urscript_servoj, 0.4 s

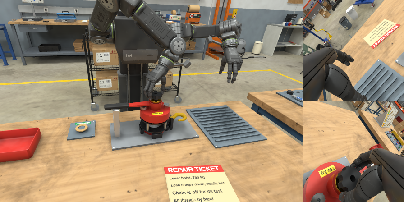R joints 128 -9 -130 95 -69 81 -31, 463 -1 187, 0 0 -100, 42 -91 0, 50, tips 13 8 105, 20 70 105, 5 70 106, -8 33 55, -18 33 50. L joints 120 80 -109 125 78 -65 38, 468 301 252, 0 0 -100, -98 17 0, 81, tips 13 11 103, 20 -89 104, 5 -90 105, -9 -33 56, -18 -33 50. Torso joints 705. Base. Camera 1068 -187 508, -84 24 -49, 25 97 4
servoj([2.2297, -0.1560, -2.2715, 1.6637, -1.2008, 1.4093, -0.5466]) # right
rq_move(98) # right
set_thumb([0.013, 0.008, 0.105]) # right
set_index([0.020, 0.070, 0.105]) # right
set_middle([0.005, 0.070, 0.106]) # right
set_ring([-0.008, 0.033, 0.055]) # right
set_little([-0.018, 0.033, 0.050]) # right
servoj([2.0958, 1.3998, -1.9086, 2.1730, 1.3631, -1.1403, 0.6570]) # left
rq_move(0) # left
set_thumb([0.013, 0.011, 0.103]) # left
set_index([0.020, -0.089, 0.104]) # left
set_middle([0.005, -0.090, 0.105]) # left
set_ring([-0.009, -0.033, 0.056]) # left
set_little([-0.018, -0.033, 0.050]) # left
set_torso([0.705])
set_base([0.000, 0.000, 0.0000])

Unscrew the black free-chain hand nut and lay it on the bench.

servoj([2.2274, -0.0996, -2.2363, 1.7533, -1.3397, 1.3715, -0.6248]) # right
rq_move(154) # right
set_thumb([0.013, 0.023, 0.103]) # right
set_index([0.019, 0.062, 0.104]) # right
set_middle([0.005, 0.062, 0.104]) # right
set_ring([-0.008, 0.033, 0.053]) # right
set_little([-0.018, 0.033, 0.048]) # right
servoj([2.0953, 1.3990, -1.9089, 2.1735, 1.3619, -1.1399, 0.6584]) # left
set_thumb([0.013, 0.010, 0.103]) # left
set_index([0.019, -0.089, 0.104]) # left
set_base([0.000, 0.000, -0.0001])
